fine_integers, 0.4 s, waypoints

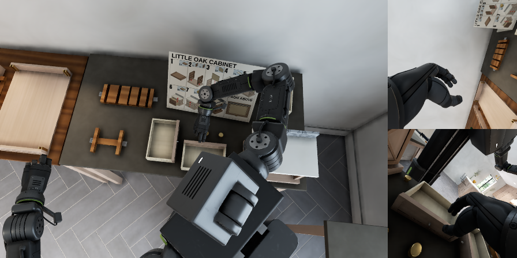R 305 -228 974, -13 26 -96, -50 81 29, 29, tips 12 18 105, 20 60 106, 6 61 105, -8 34 55, -18 33 50. L 523 268 1308, 70 -1 -71, -35 87 -35, 28, tips 13 -19 105, 20 -60 106, 5 -59 105, -8 -34 55, -18 -33 50. Base. Camera 90 64 2087, 23 -24 -94, -72 -69 1
30538,-22764,97401,8285,-29386,-4483,2940,1246,1840,10467,1974,6028,10565,553,6050,10547,-800,3403,5503,-1790,3250,5029,52280,26837,130778,-6076,22976,-2568,2759,1278,-1920,10476,1957,-5957,10561,512,-5922,10520,-818,-3388,5510,-1788,-3287,4968,0,0,0

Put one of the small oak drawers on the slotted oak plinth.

28447,-22721,96163,9723,-28225,-5044,2953,1258,1828,10466,1972,6009,10564,550,6025,10543,-810,3413,5424,-1773,3252,5039,52265,26815,130793,-6078,22977,-2580,2698,1227,-1991,10413,1999,-5978,10527,513,-5915,10523,-821,-3393,5471,-1779,-3295,4962,3,-4,1
